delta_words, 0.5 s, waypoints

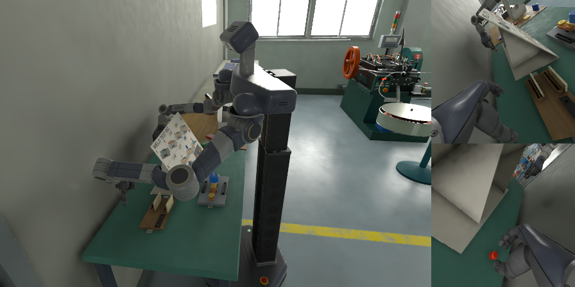R -359 759 1377, -8 100 1, -15 0 -99, 31, tips 15 24 124, 23 70 126, 6 70 126, -10 40 66, -21 39 59. L -388 682 817, 0 100 0, 3 0 -100, 88, tips 15 5 125, 24 -98 125, 7 -98 125, -10 -40 66, -21 -39 59. Base. Camera 805, -1 47 88, 100 2 0

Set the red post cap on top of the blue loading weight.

R down 15 tipaway 0t500501500r500500500l500500500 L right 0 close 1t500500500i500500501m500500500r500500500l500500499 B500500500
